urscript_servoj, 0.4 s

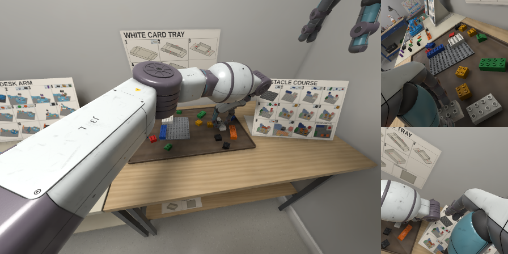R joints 134 63 -55 119 -94 106 -129, 601 -297 467, 0 0 -100, 100 0 0, 119, tips 21 -14 152, 30 130 154, 6 130 155. L joints 125 -10 -104 53 89 -115 162, 789 -151 62, 0 0 -100, 21 -98 0, 26, tips 22 -34 153, 30 -79 154, 6 -81 154. Torso joints 347. Base. Head 2 41. Camera 246 2 504, 75 2 -66, 3 -100 0
servoj([2.3425, 1.1051, -0.9540, 2.0683, -1.6471, 1.8469, -2.2506]) # right
rq_move(0) # right
set_thumb([0.021, -0.014, 0.152]) # right
set_index([0.030, 0.130, 0.154]) # right
set_middle([0.006, 0.130, 0.155]) # right
servoj([2.1796, -0.1669, -1.8159, 0.9290, 1.5589, -2.0110, 2.8283]) # left
rq_move(200) # left
set_thumb([0.022, -0.034, 0.153]) # left
set_index([0.030, -0.079, 0.154]) # left
set_middle([0.006, -0.081, 0.154]) # left
set_torso([0.347])
set_base([0.000, 0.000, 0.0000])
set_head([0.0315, 0.7202])

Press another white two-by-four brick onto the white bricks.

servoj([2.3366, 1.1091, -0.9555, 2.0724, -1.6486, 1.8421, -2.2502]) # right
servoj([2.2791, -0.0162, -1.8537, 1.1710, 1.4928, -1.9329, 2.6031]) # left
rq_move(232) # left
set_thumb([0.025, -0.060, 0.144]) # left
set_index([0.030, -0.062, 0.149]) # left
set_middle([0.006, -0.072, 0.151]) # left
set_torso([0.350])
set_base([0.000, 0.000, -0.0002])
